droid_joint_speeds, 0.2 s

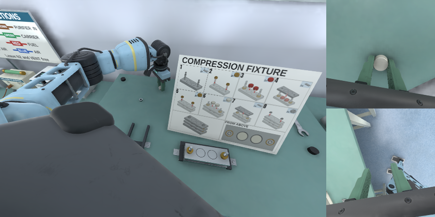R joints 127 85 -83 134 101 -101 -69, 340 -371 171, 1 -1 -100, -87 -49 -1, 41. L joints 102 48 -78 70 -100 86 0, 601 398 13, 1 -1 -100, 36 93 0, 26. Torso joints 393. Base. Head 39 50. Camera 180 48 472, 50 40 -76, 62 -78 0

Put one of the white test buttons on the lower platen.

[0.00, 0.00, 0.00, 0.00, 0.00, 0.00, 0.00, 0.63, 0.16, 0.09, 0.06, 0.17, 0.05, 0.22, 0.07, 1.00, 0.000, 0.000, 0.000, 0.00, 0.00, 0.00]
